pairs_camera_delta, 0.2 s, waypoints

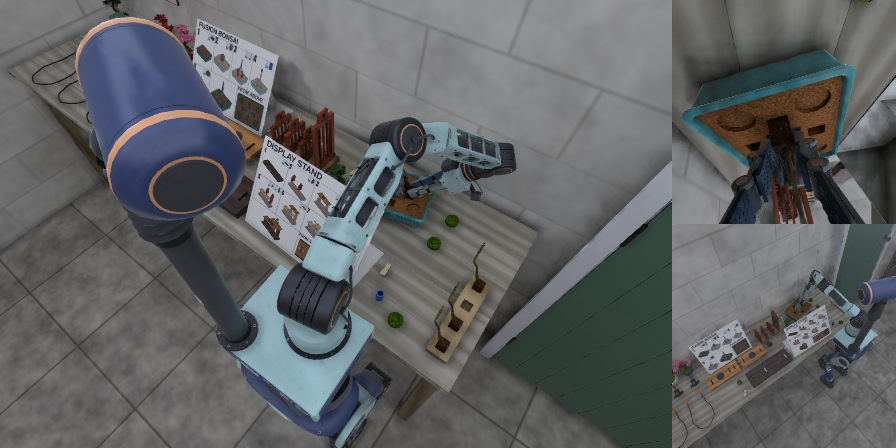R 253 -113 1200, -62 19 76, -41 75 -52, 25. Base. Camera 1026, -1 -57 -82

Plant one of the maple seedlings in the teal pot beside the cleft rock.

position x=+0 y=+6 z=+9 rotation rx=+0.5 ry=+0.0 rz=+0.0 grip=-24
